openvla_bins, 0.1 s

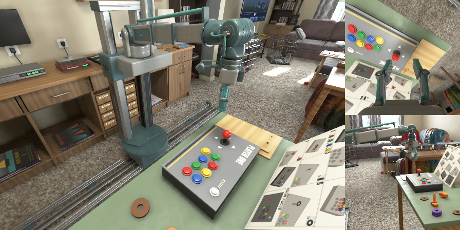R 179 -43 593, 0 83 56, 26 -54 80, 52. Base. Camera 513, 1 -82 -57

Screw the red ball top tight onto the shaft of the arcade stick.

126 125 131 128 128 128 137 128 128 128
